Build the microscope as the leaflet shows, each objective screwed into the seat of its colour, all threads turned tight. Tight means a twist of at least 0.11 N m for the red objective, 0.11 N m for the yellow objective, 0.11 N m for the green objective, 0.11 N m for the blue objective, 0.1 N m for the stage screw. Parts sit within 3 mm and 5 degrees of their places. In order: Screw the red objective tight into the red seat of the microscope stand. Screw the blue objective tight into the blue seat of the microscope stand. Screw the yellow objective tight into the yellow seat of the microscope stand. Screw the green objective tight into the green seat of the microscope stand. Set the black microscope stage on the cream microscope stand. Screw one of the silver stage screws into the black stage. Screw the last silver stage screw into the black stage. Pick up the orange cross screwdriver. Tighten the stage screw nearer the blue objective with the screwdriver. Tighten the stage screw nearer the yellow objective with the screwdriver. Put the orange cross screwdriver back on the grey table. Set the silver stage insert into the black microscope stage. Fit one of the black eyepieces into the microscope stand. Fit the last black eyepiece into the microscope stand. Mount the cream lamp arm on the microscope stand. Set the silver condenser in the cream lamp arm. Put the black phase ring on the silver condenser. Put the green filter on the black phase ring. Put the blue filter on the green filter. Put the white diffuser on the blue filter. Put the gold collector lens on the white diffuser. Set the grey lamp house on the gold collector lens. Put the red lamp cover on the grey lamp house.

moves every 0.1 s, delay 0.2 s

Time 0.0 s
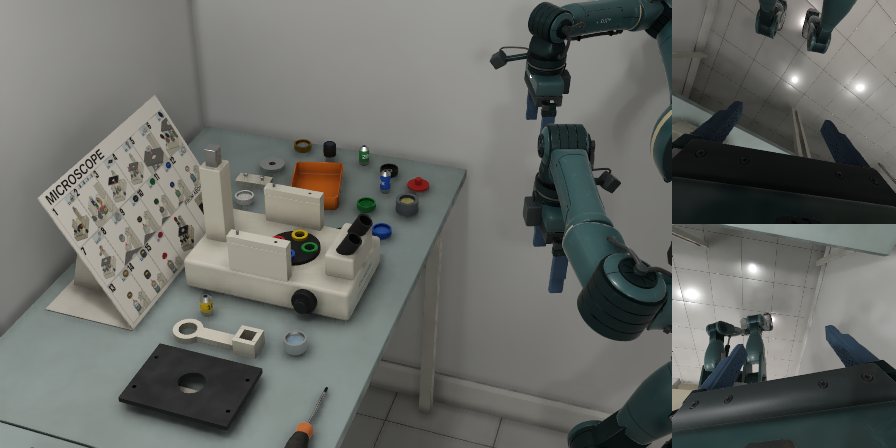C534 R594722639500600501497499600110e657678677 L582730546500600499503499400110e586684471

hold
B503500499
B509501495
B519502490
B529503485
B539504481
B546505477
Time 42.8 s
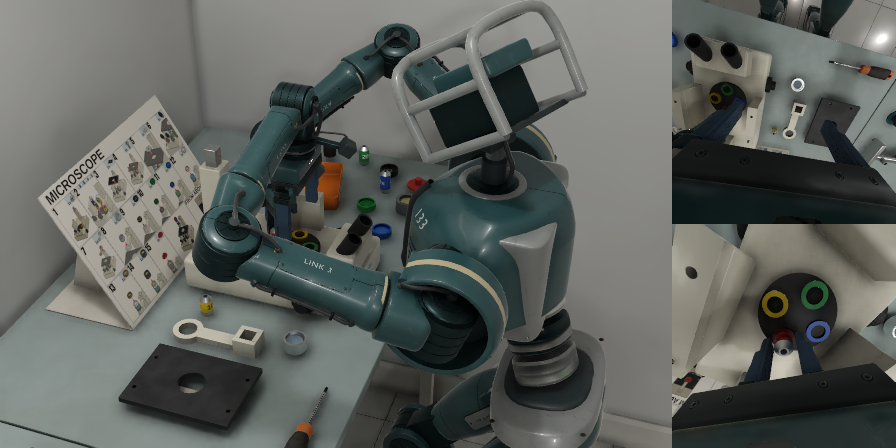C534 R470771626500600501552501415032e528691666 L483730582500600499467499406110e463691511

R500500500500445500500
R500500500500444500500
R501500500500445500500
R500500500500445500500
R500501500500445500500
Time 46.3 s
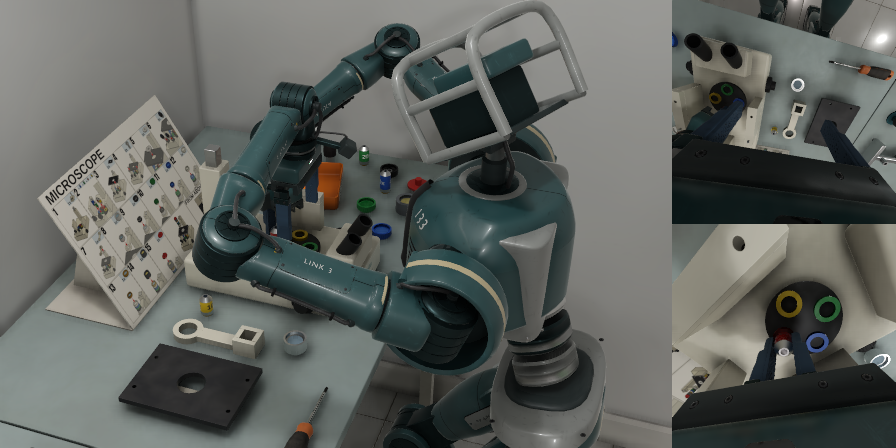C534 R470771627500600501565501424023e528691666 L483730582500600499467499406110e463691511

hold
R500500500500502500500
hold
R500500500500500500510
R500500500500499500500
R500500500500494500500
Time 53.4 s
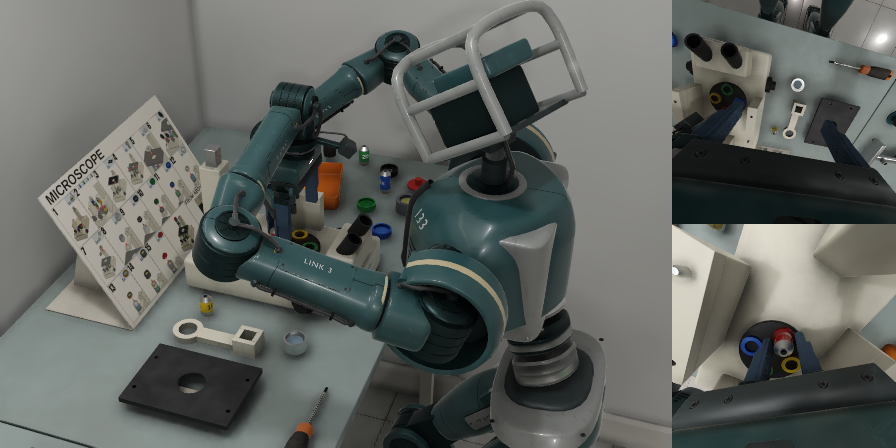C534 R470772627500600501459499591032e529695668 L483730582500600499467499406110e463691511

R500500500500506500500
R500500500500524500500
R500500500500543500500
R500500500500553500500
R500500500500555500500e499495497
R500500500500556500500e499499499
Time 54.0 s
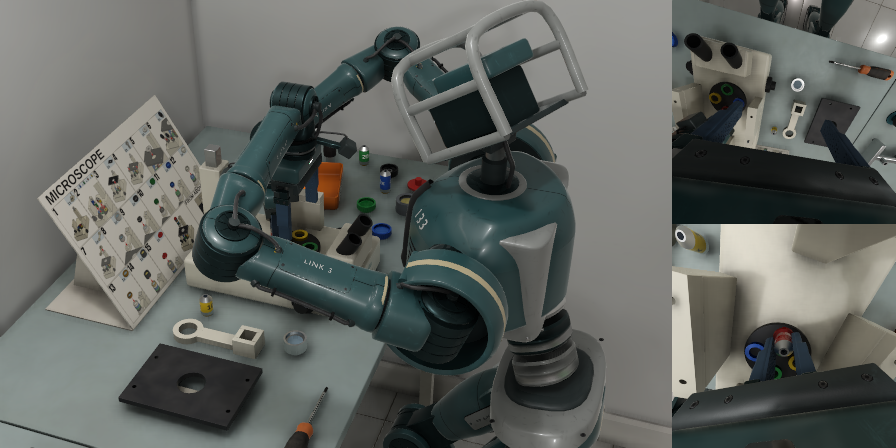C534 R470772627500600501491499600023e528692666 L483730582500600499467499406110e463691511

R500500500500556500500e500501500
R500500500500556500500e500500500
R500500500500555500500e500500500
R500500500500555500500e500500500
R500500500500555500500e500501500
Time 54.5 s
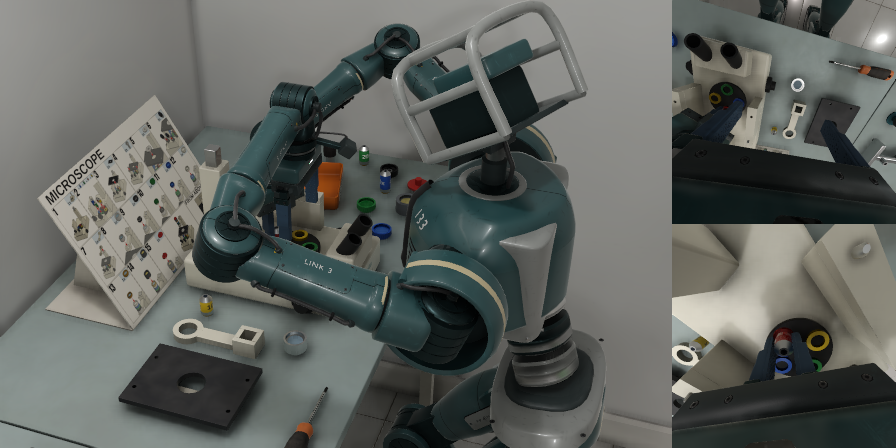C534 R470772627500600501580499560023e528691666 L483730582500600499467499406110e463692511

R500500500500555500500e500500500
R500500500500556500500e499501500
R500500500500556500500e499501500
R500500500500556500500e500500500
R500500500500556500500e500499499
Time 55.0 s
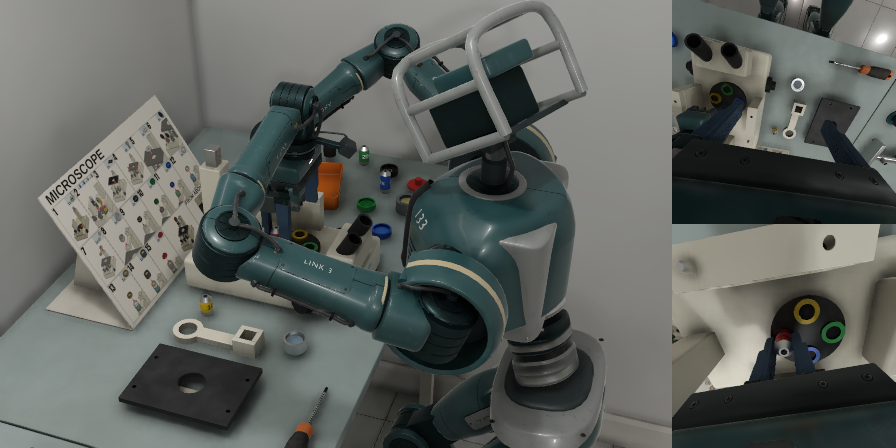C534 R470772627500600501594500465023e528691666 L483730582500600499467499406110e463691511

R500500500500552500500e500500500
R500500500500533500500
R500500500500513500500
hold
hold
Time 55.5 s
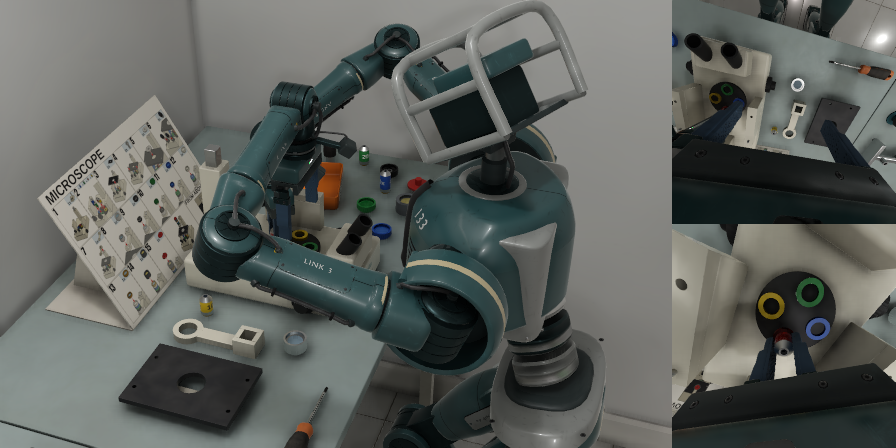C534 R470772627500600501532501405023e528691666 L483730582500600499467499406110e463691511

R500500500500499500510
R500500500500494500509
R500500500500475500500
R500500500500457500500e500509504
R500500500500447500500
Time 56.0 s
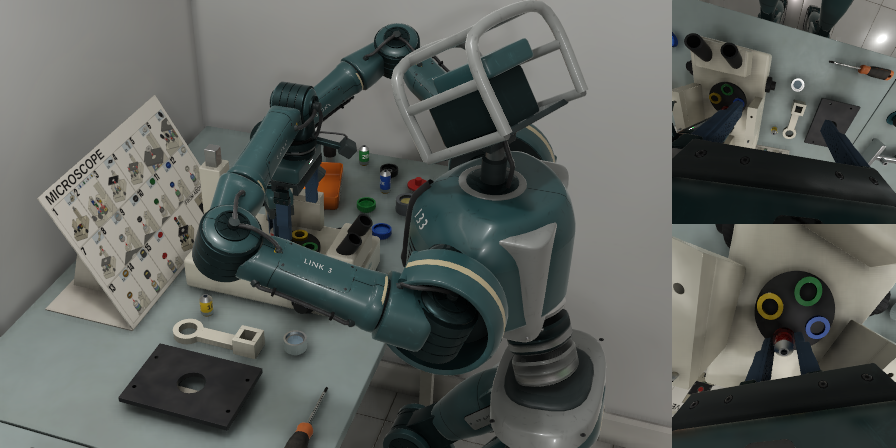C534 R470772627500600501534501406032e528691666 L483730582500600499467499406110e463691511

R500501501500446500500
R500500500500445500500
R500500500500444500500
R500500500500445500500
R500500500500445500500
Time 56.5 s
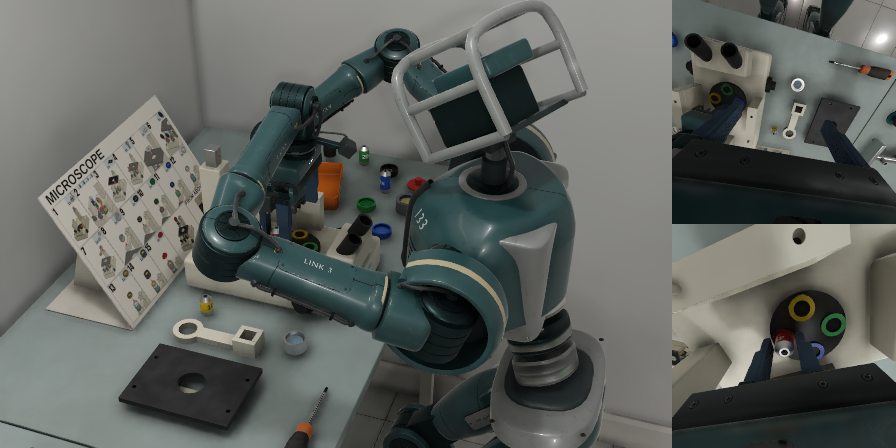C534 R470772627500600501595500468032e529694667 L483730582500600499467499406110e463691511

R500500500500444500500
R500500500500445500500
R500500500500445500500
R500500500500445500500
R500500500500445500500
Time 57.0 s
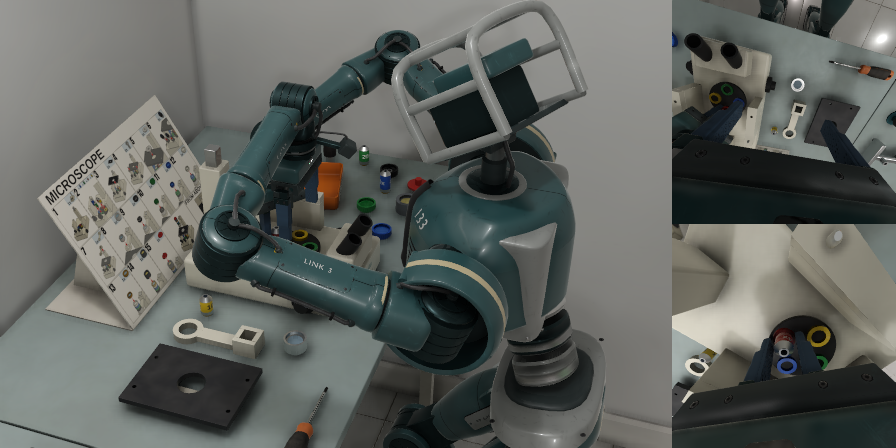C534 R470772627500600501577499563032e529695668 L483730582500600499467499406110e463691511

R500500500500445500500
R500500500500445500500
R500500500500448500500
R500500500500467500500
hold
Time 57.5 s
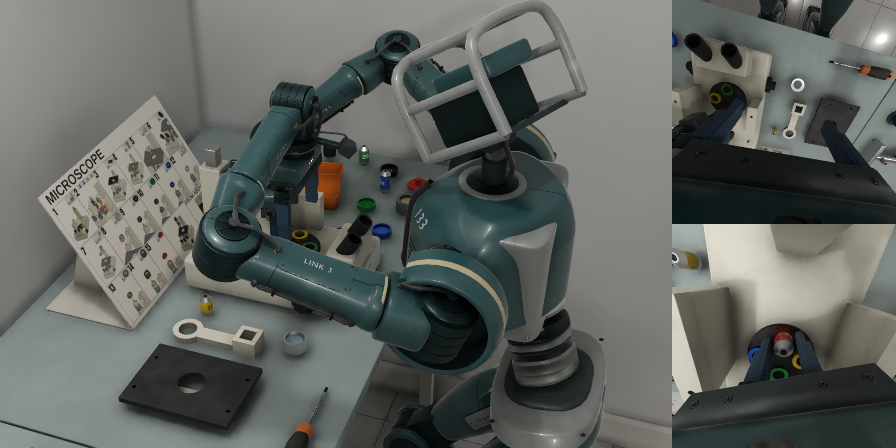C534 R470772627500600501488499599032e529695668 L483730582500600499467499406110e463691511

R500500500500498500500
hold
hold
R500500500500501500468
R500500500500505500500
R500500500501522500500
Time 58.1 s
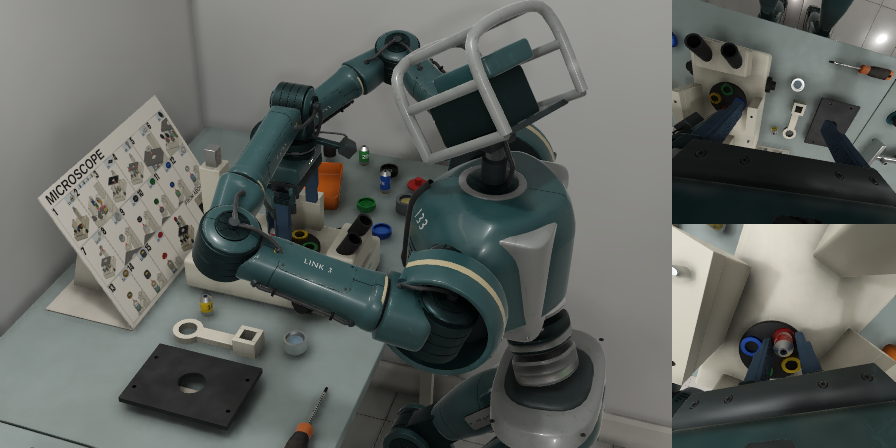C534 R470772627500600501459499591032e529695668 L483730582500600499467499406110e463691511

R500500500501540500500
R500500500500548500500
R499500500500551500500
R499500500500551500500e499496497
R499500500500551500500e500500500
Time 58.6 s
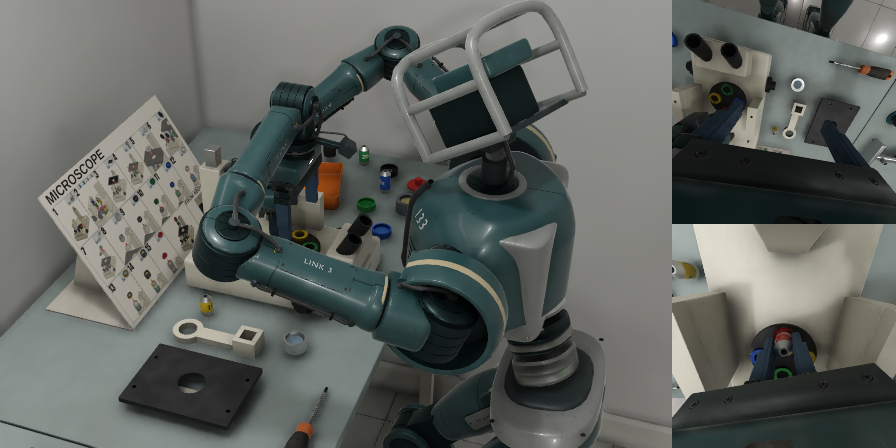C534 R470772627500600501516499599023e529692666 L483730582500600499467499406110e463691511

R500500500500550500500e500500500
R500500500500550500500e500500500
R500500500500550500500e500501500
R500500500500550500500e500500500
R500500500500550500500e499501500
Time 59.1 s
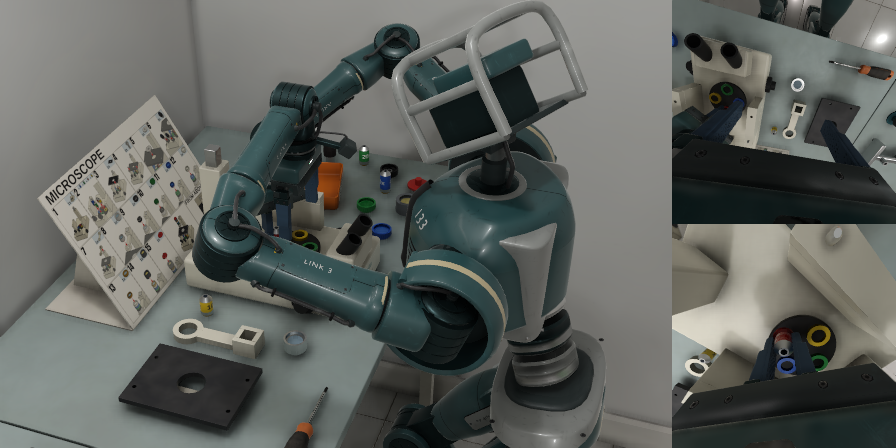C534 R470772626500600501588499547023e528691666 L483730582500600499467499406110e463692511

R500500500500551500500e500500500
R500500500500551500500e500500500
R500500500500549500500e500500500
R500500500500544500500e500500500
R500500500500537500500
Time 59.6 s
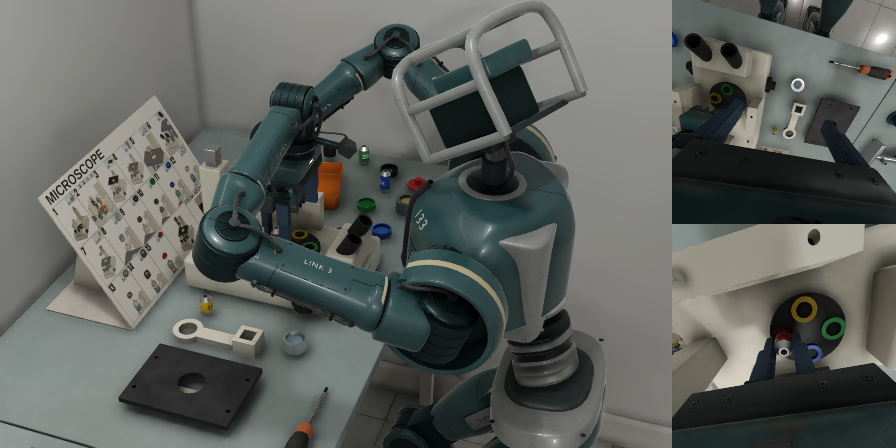C534 R470772626500600501591500458023e528691666 L483730582500600499467499406110e463692511

R500500500500528500500e500500500
R500500500500519500500
R500500500500510500500
R500500500500504500500
hold
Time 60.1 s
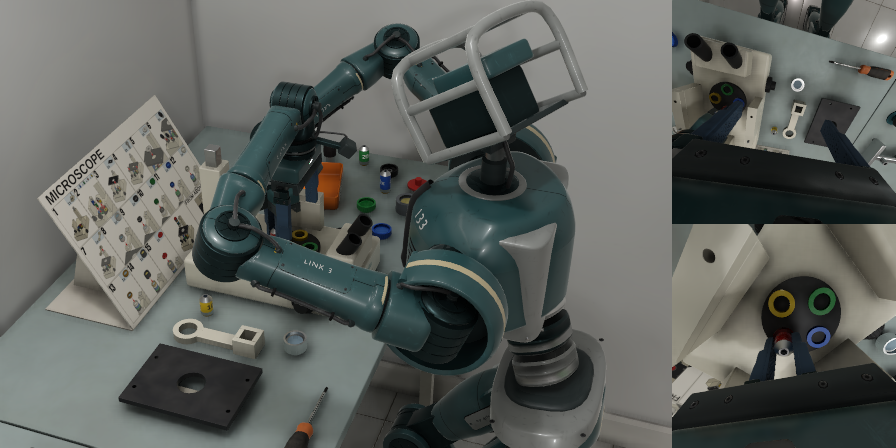C534 R470772627500600501557501418023e528691666 L483730582500600499467499406110e463692511

hold
R500500500500500500510
R500500500500500500509
hold
hold
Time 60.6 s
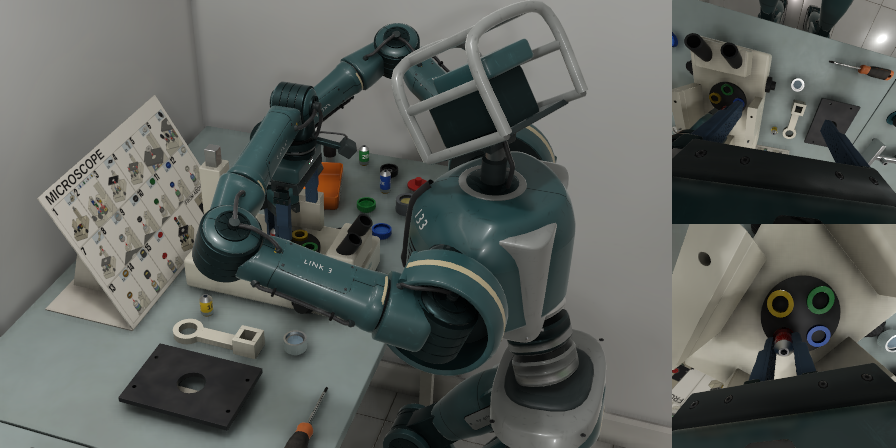C534 R470772627500600501556501417028e528691665 L483730582500600499467499406110e463692511

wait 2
R500488500500500500510
R501475501
R503467504500499500500e511490503
R507467509
R515469521500498500500
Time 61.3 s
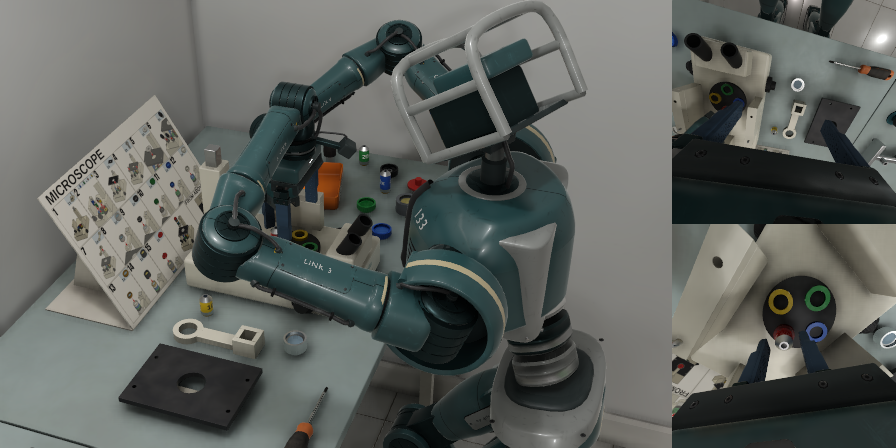C534 R470767627500600501556501417042e530688665 L483730582500600499467499406110e463692511

R522472531500496500500 L500500500
R528479538500495499500
R530484541500495499500e542507522
R531489542500495500500e542513521
R531492543500494500500e542516518
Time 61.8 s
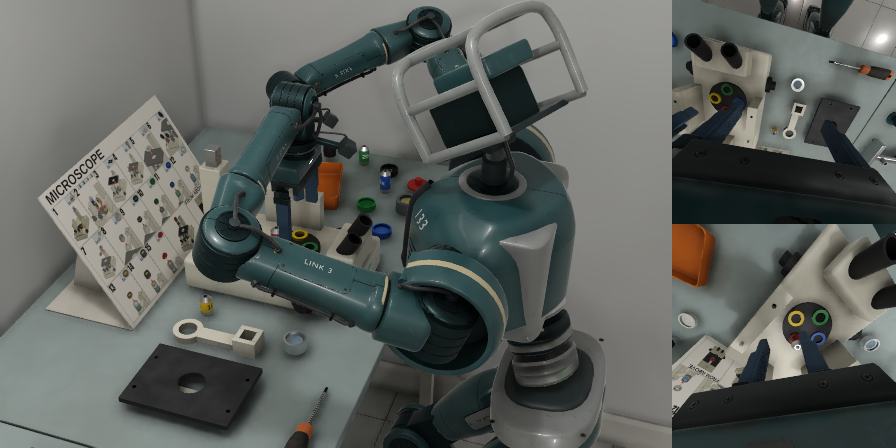C534 R479752639500600501560501420042e545685673 L483730582500600499467499406110e463692511

R532494544501494499500
R533497544501494499500
R532499544501495499500
R532502544501495499500
R531504542500496500500
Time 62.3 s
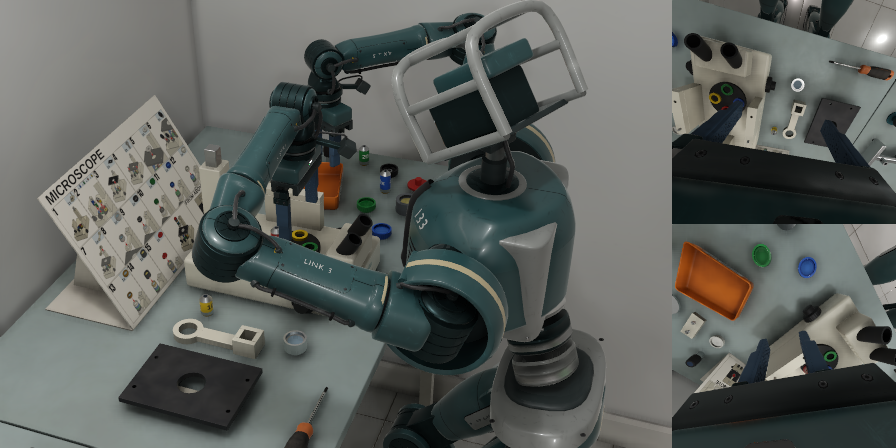C534 R496747661500600501568501427042e568693682 L483730582500600499467499406110e463692511

R529507539500496500500
R521510529
R513511517501499499500
R505507507
hold
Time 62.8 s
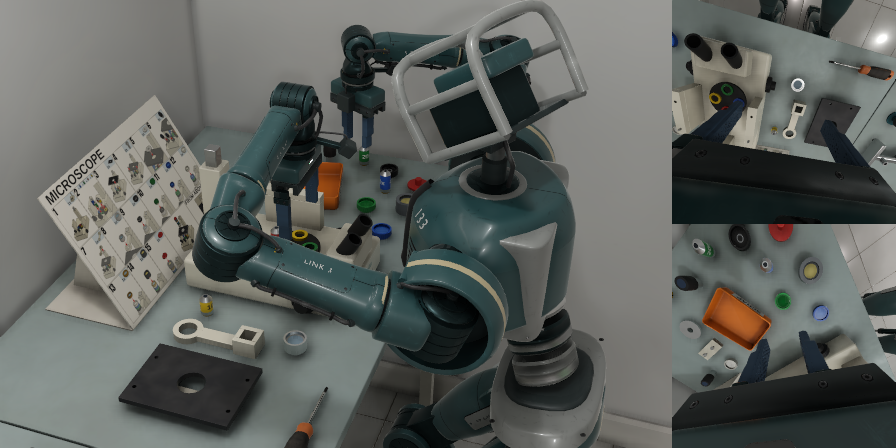C534 R511750682500600501574500432042e585706684 L483730582500600499467499406110e463691511

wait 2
R500500500
R500500501
R501500502
R502500503
R502500503501501500500
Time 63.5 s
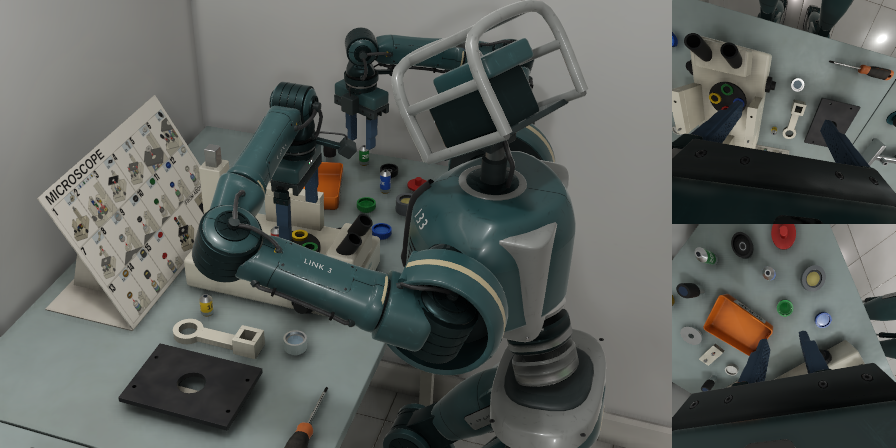C534 R512752684501600501574500432042e586707684 L483730582500600499467499406110e463691511

R503500504
R504500505e504499499
R504501507501501500500e503498499
R505500508e504499499
R506501508501501500500e504500499
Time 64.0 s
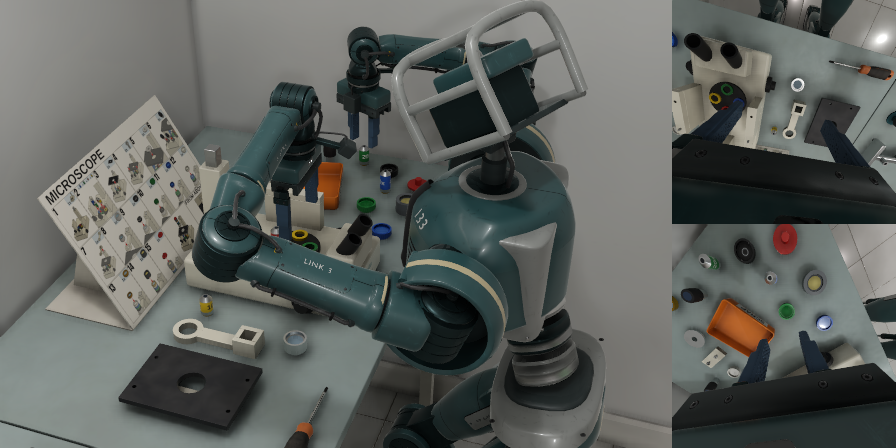C534 R513752686501600502573501432042e587707684 L483730582500600499467499406110e463691511

R506502509501501500500e507497498
R506502509501502500500e507497498
R507502509501502500500e505501499
R508503509e506503499
R508504510501501500500e508500498
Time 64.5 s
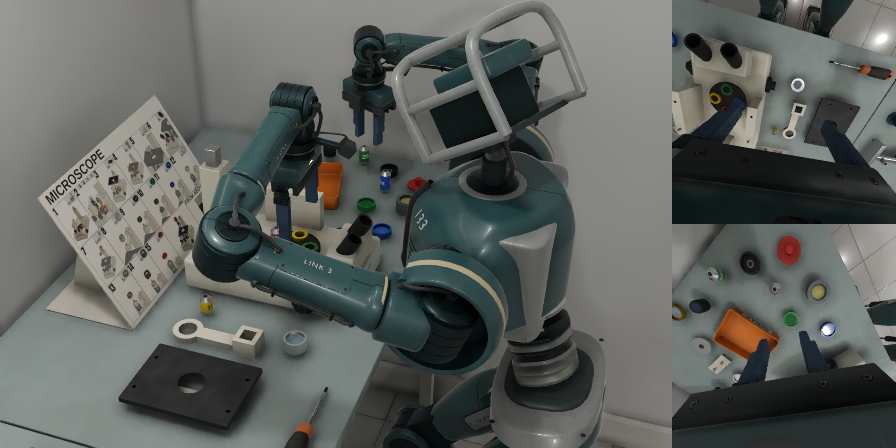C534 R516753690501600504571502430042e590707683 L483730582500600499467499406110e463692511

R508504510501502500500e507500498
R508505509e508501498
R508506508500501500500e505504499
R508506508500501500500e505504499
R507507508
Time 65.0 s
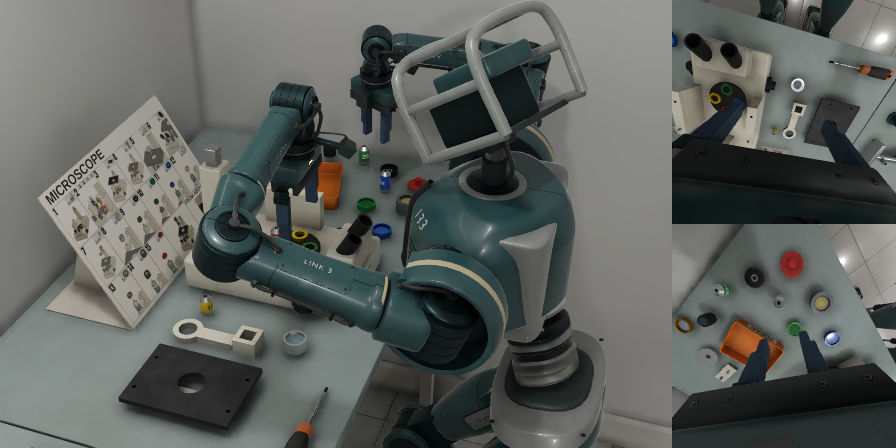C534 R520755695501600505569503428042e594708682 L483730582500600499467499406110e463692511

R507508507499501500500e505504499
R507508507e505505499
R506508506e505505499
R505509505e505505499
R503509504499499500500e503506500
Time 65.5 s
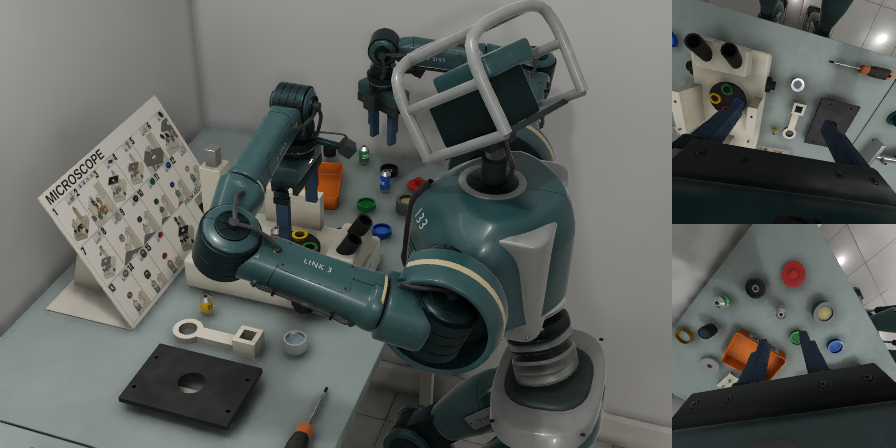C534 R524758699501600504568502427042e597710682 L483730582500600499467499406110e463691511

R503509504e501507501
R502509503e502507501
R501509503499499500500e502505500
R501508502e501504501
R501507502500499500500e501504501
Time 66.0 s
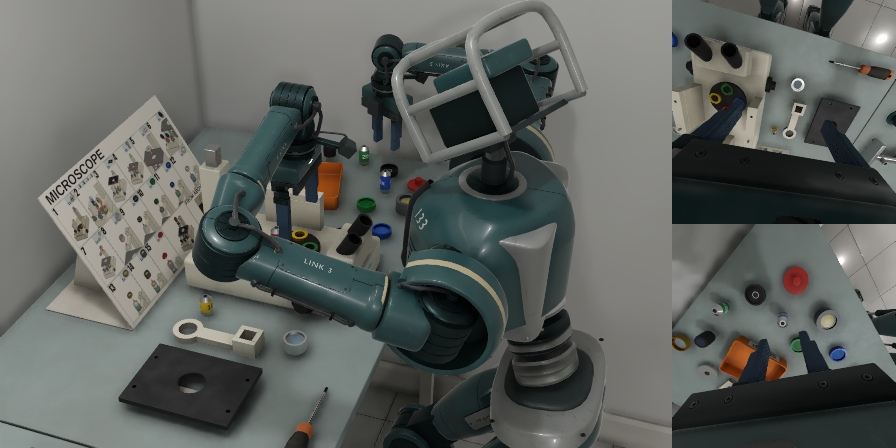C534 R526763701501600503569502428042e598713682 L483730582500600499467499406110e463691511

R500507502500498500500e501504501
R500507501e500504501
R500506501499499500500e500503501
R499505501500499500500e500503501
R499504501500499500500e499503501
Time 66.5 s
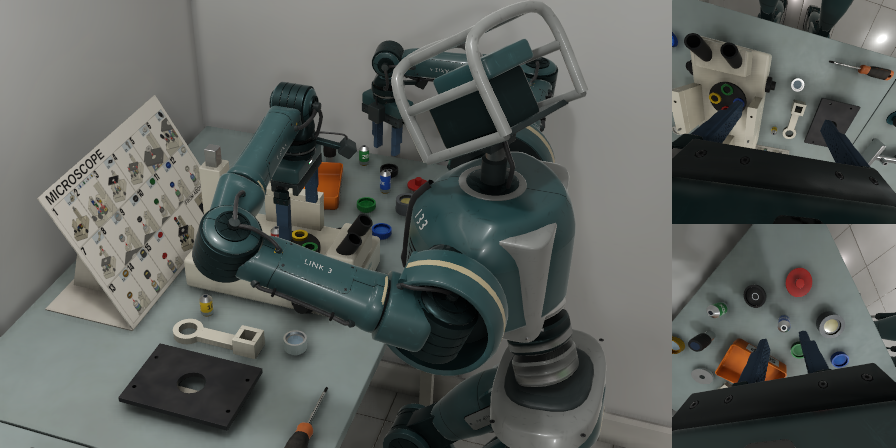C534 R526767702501600502571501429042e598715682 L483730582500600499467499406110e463692511

R499504500500499500500e500502501
R499503501500499500500e500501501
R499503501500499500500e500501501
R500502501500499500500e500501501
R500501500e501501501
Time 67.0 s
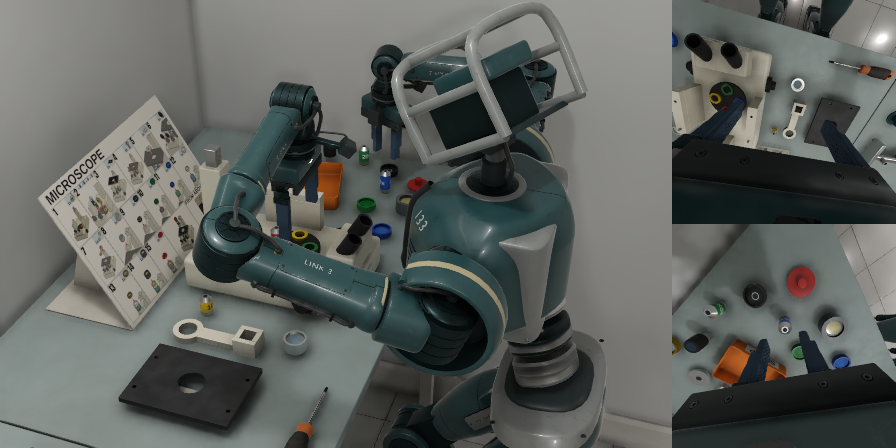C534 R526769703501600502572501431042e598716682 L483730582500600499467499406110e463692511

R500501500e500501501
Re500501501
hold
hold
R500511499500500500504
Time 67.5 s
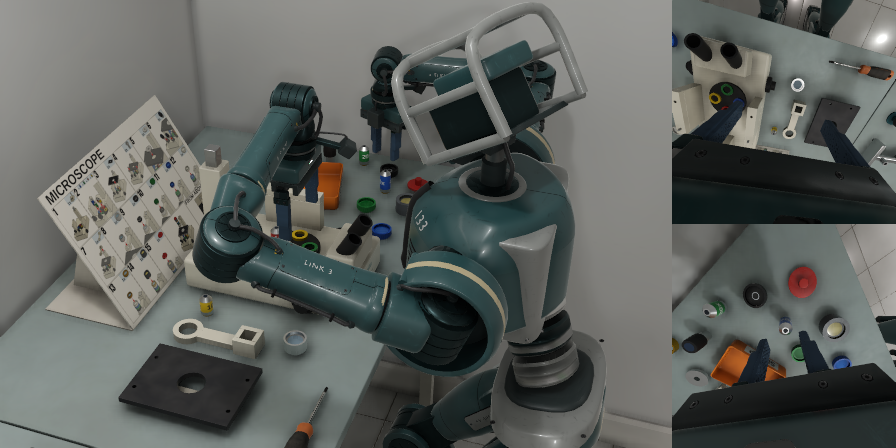C534 R526770703500600502573501431042e598717682 L483730582500600499467499406110e463692511

R500523498
R500530498499500499500
R500531498
R499531499
R500528500
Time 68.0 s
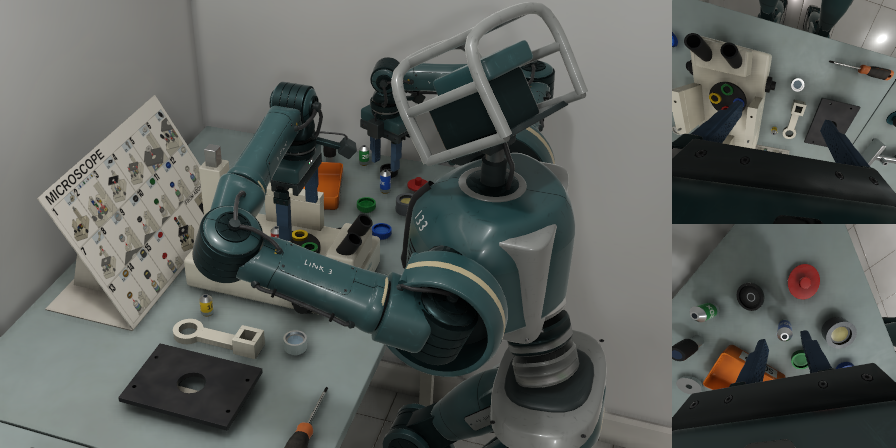C534 R526778702501600501573500432046e597717682 L483730582500600499467499406110e463692511

R500520500
R500513500
R500506500
hold
R500500500
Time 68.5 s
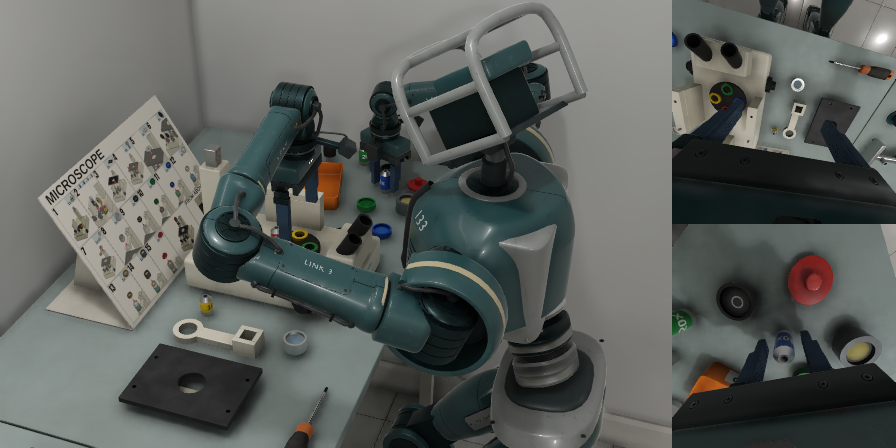C534 R526791702501600501573499432046e596719683 L483730582500600499467499406110e463692511

hold
R500500500500500500460
R500500500500500500460
R500500500500500500460
R500500500500500500465
hold
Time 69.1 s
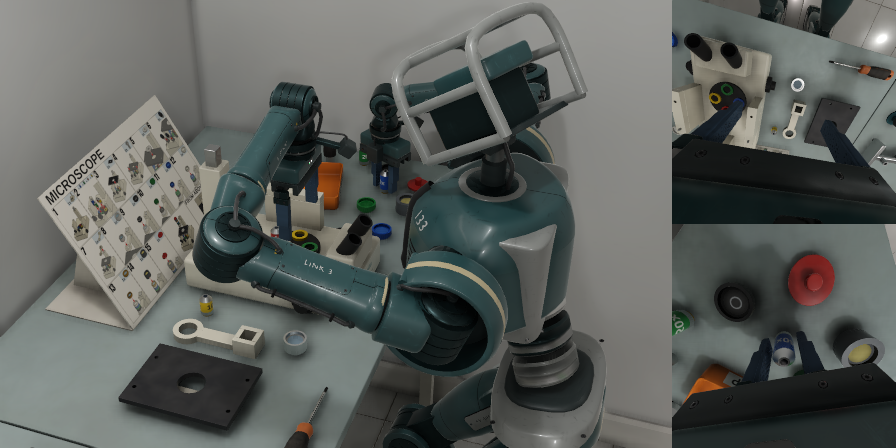C534 R526791702501600501573499432031e596719683 L483730582500600499467499406110e463692511

hold
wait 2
R500488498500498500500 L496497493500499500500e501493490
R499475493500495500500 L490495484500497500500e502488479
R497465481500489500500 L484500474500493500500e500495469
R495463469500483500500 L479510467500490500500e497506463
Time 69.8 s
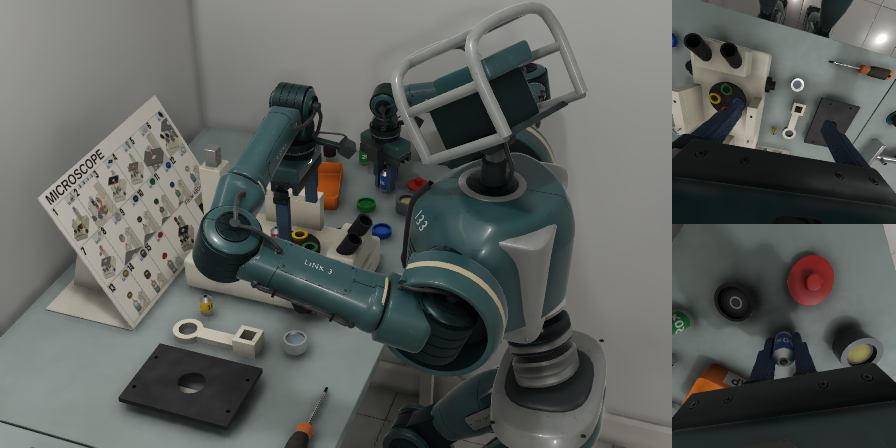C534 R526790702501600501574499432023e596719683 L483730581500600499467499406110e463691509

R492465461500479500500 L475518464500488500500e496513459
R489468457500476500500 L475522463500487500500e498515458
R487472454499474499500 L476525463500486500500
R485475454499472499500 L476526464500487500500
R482477453499469500500 L477528467500488500500
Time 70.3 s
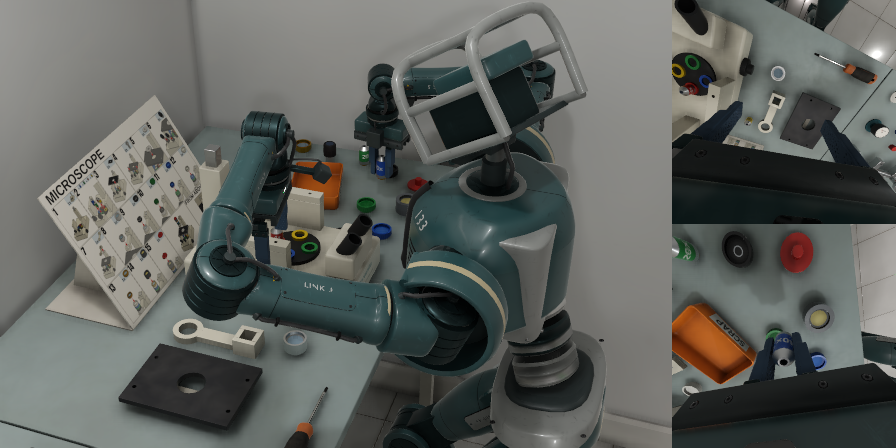C534 R522772685501600502591500459023e597717682 L472736564500600500485500401110e462694490

R480478453499468500500 L480529471500490500500
R479480454500468499500 L487524481499493500500
R477481454500467500500e451508504 L493518490499496501500
R474483454499466500500e447504501 L497510496
R472485454499467500500e444500497
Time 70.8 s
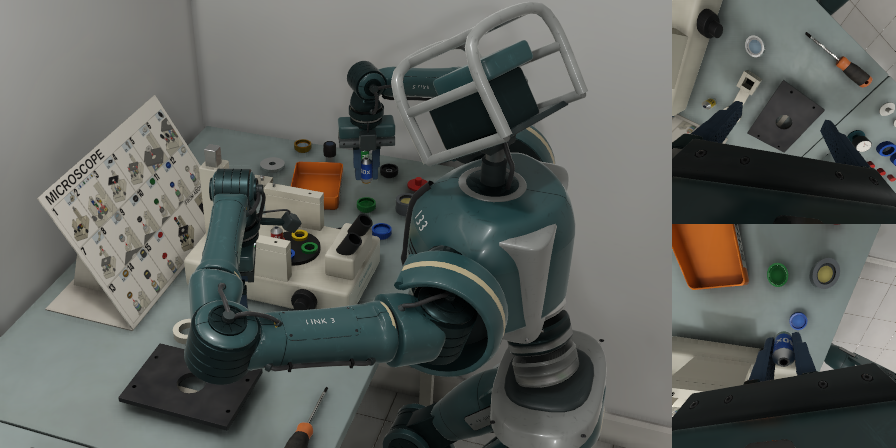C534 R513759661501600502599499513023e581722686 L461750548500600500505500400110e464703473

R470488454499467500500e442492492
R468490455499468500500e445483490
R465494457499469500500e449476485 Le500499501
R464499459499471500500e451481481
R463506462499474500500e453493478
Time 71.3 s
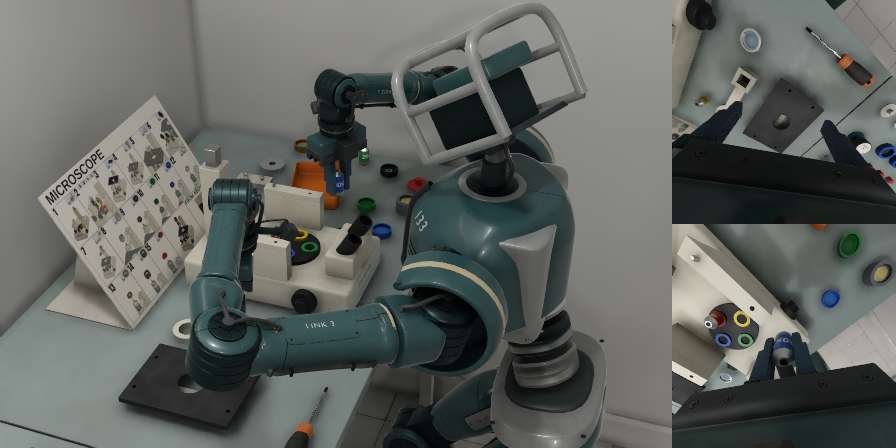C534 R498752637501600501573498568023e552720683 L460752547499600499506499400110e464704472

R463514466499476501500e458503477
R468525473500479501500e467510480
R476530481500484501500e478513485
R486529490499489500500e489512492
R494523496499493500500e497511497 Le500501500
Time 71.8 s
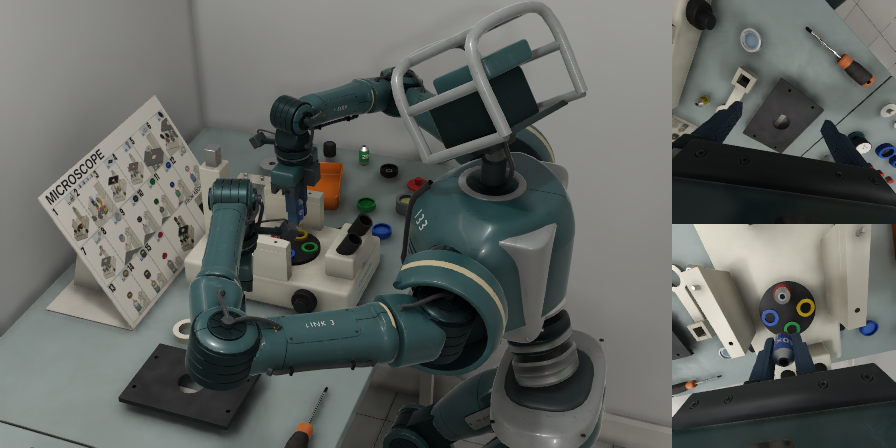C534 R479757618501600502534498594023e529716672 L460752547499600499506499400110e464704472

R498512500
R500505500500499500500
hold
hold
hold
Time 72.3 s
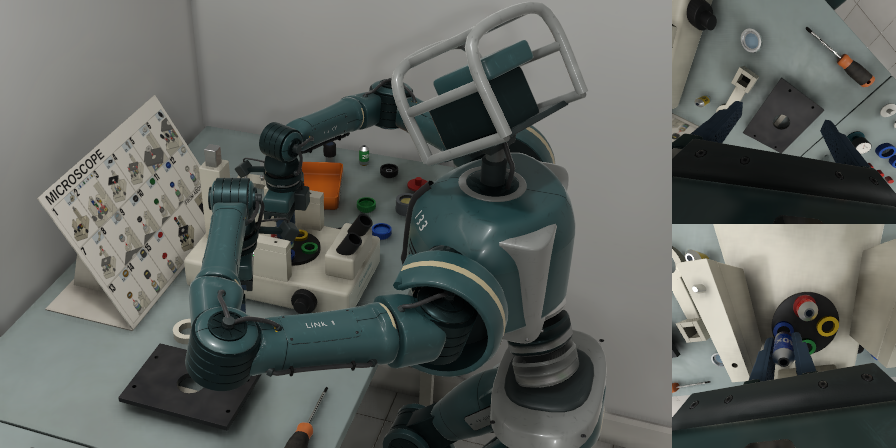C534 R476767615501600501523499597023e526721670 L460752547499600499506499400110e464704472

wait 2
R500504500500500501500
R499507501
R499508501500500501500
R499507501
R500506500
R500505500
